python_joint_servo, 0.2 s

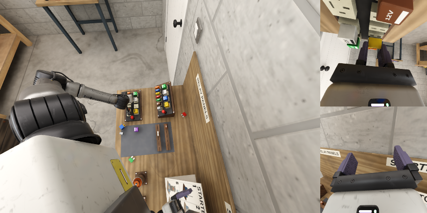R joints -59 -1 -19 135 12 39 138, 196 -156 393, 92 -11 38, -19 -97 17, 94. L joints -29 57 -27 104 -6 -62 118, 215 508 72, 27 50 -82, -88 48 0, 28. Torso joints 586. Base. Head 56 69. Camera 191 47 906, 20 30 -93, 83 -56 0
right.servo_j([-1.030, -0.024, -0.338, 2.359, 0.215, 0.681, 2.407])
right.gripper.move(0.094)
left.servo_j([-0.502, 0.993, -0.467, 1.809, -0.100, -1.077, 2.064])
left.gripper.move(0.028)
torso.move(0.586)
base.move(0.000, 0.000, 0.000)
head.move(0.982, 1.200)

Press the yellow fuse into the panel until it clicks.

right.servo_j([-1.030, -0.024, -0.337, 2.360, 0.215, 0.680, 2.407])
left.servo_j([-0.490, 0.975, -0.473, 1.784, -0.109, -1.064, 2.059])
left.gripper.move(0.022)
head.move(0.980, 1.200)
